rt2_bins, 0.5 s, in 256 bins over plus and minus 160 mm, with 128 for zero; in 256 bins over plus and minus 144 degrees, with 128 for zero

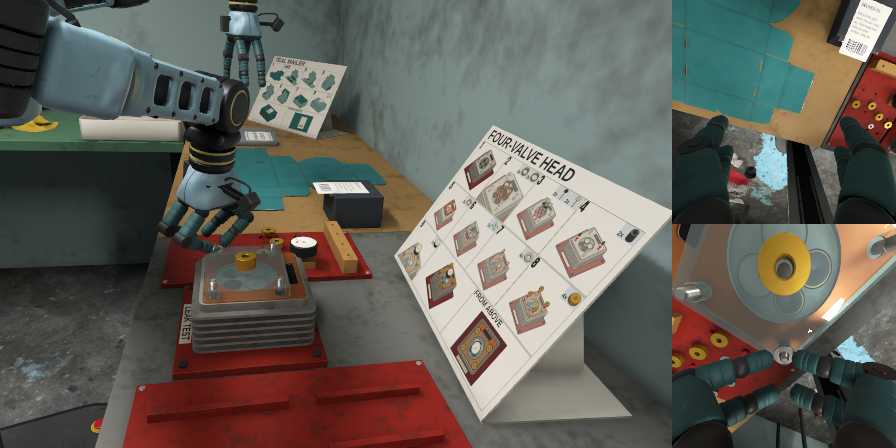R 315 -291 893, -5 13 -99, -92 -39 0, 15, tips 19 -17 107, 19 14 107, -19 13 107, -19 -13 107. L 518 134 1090, 0 0 -100, 0 -100 0, 112, tips 19 66 131, 19 -66 131, -19 -66 131, -19 66 131. Base. Camera 155 -934 1213, 47 80 -38, 87 -48 7

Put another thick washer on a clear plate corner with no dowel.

0 132 134 145 128 128 130 213 128 127 129 128 131 131 128 133 130 128 124 130 128 128 128 128 128 128 0 128 128 128 128 128 128 128 128 128 128 128 128 128 128 128
